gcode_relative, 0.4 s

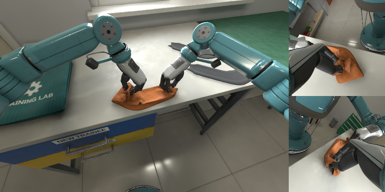R 547 -97 817, -4 8 -100, -46 88 9, 3, tips 15 30 125, 21 48 125, 6 48 125. L 514 54 841, 6 26 -96, 23 94 27, 2, tips 14 -31 125, 21 -48 125, 5 -48 126. Base. Head 0 52. Camera 217 0 1193, 62 0 -79, 0 -100 0

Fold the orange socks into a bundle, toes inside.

T1 G91 G1 X0.0 Y0.0 Z0.0 A0.0 B0.0 C0.0 S0.0
T2 G91 G1 X-1.0 Y-4.8 Z-6.7 A1.9 B-0.4 C0.8 S0.0
